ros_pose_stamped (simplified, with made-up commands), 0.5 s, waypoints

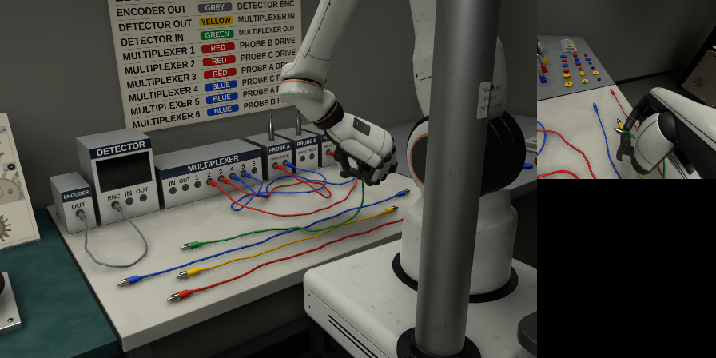R 457 -161 87, 32 -23 -92, -69 -72 -6, 0, tips 24 50 155, 26 77 157, 9 64 89, -15 61 80, -32 59 73. Base. Camera -376 525 482, 83 -44 -34, -48 -88 -4
pose: {position: {x: 0.4570, y: -0.1613, z: 0.0866}, orientation: {x: 0.907, y: -0.369, z: 0.195, w: 0.046}}
gripper: {position: 0.0000}
thumb: {thumb_x: 0.0242, thumb_y: 0.0503, thumb_z: 0.1545}
index: {index_x: 0.0261, index_y: 0.0768, index_z: 0.1574}
middle: {middle_x: 0.0092, middle_y: 0.0640, middle_z: 0.0893}
ring: {ring_x: -0.0147, ring_y: 0.0609, ring_z: 0.0797}
little: {little_x: -0.0317, little_y: 0.0591, little_z: 0.0727}
base: {forward: 0.0000, left: 0.0000, turn_left: 0.000}

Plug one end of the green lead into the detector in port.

pose: {position: {x: 0.5020, y: 0.0193, z: 0.0939}, orientation: {x: 0.947, y: -0.249, z: 0.199, w: -0.022}}
gripper: {position: 0.0002}
thumb: {thumb_x: 0.0249, thumb_y: 0.0598, thumb_z: 0.1502}
index: {index_x: 0.0276, index_y: 0.0689, index_z: 0.1530}
middle: {middle_x: 0.0091, middle_y: 0.0641, middle_z: 0.0900}
ring: {ring_x: -0.0150, ring_y: 0.0613, ring_z: 0.0794}
little: {little_x: -0.0308, little_y: 0.0592, little_z: 0.0730}
